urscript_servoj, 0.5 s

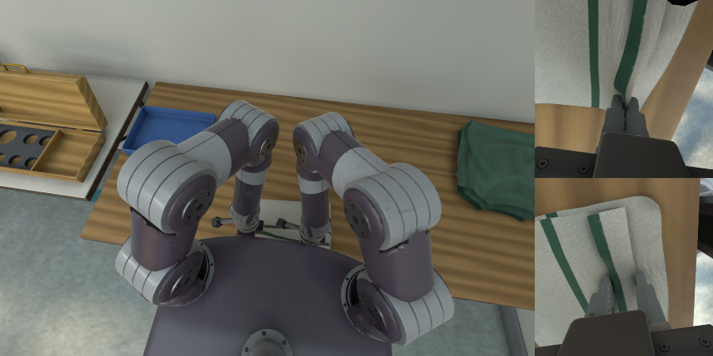R joints -32 44 53 104 0 -21 123, 229 -84 17, 0 0 -100, -100 2 0, 28. L joints -28 31 66 99 0 -16 -64, 234 99 36, 0 0 -100, -100 2 0, 6. Torso joints 823. Base. Head 8 62. Camera 6 9 880, 46 7 -88, 14 -99 0
servoj([-0.5571, 0.7747, 0.9200, 1.8185, -0.0045, -0.3699, 2.1493]) # right
rq_move(179) # right
servoj([-0.4808, 0.5326, 1.1602, 1.7255, 0.0027, -0.2828, -1.1089]) # left
rq_move(239) # left
set_torso([0.823])
set_base([0.000, 0.000, 0.0000])
set_head([0.1407, 1.0822])

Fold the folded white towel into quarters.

servoj([-0.5671, 0.7664, 0.9247, 1.8295, -0.0058, -0.3764, 2.1604]) # right
rq_move(190) # right
rq_move(242) # left
